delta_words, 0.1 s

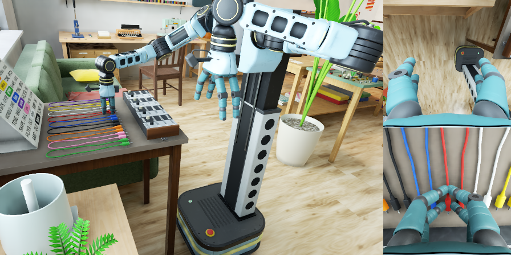R -354 503 1088, -2 100 -1, -41 0 91, 0, tips 18 -4 131, 19 6 132, -19 13 131, -19 -9 131. L 80 234 598, 0 100 0, -43 0 90, 112, tips 19 66 131, 19 -66 131, -19 -66 131, -19 66 131. Base. Camera 525, 4 46 89, 100 -8 0

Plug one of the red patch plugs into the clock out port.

R down 5 tipaway 0t500499497i500495495m500491496r500506496 L right 0 B500500500
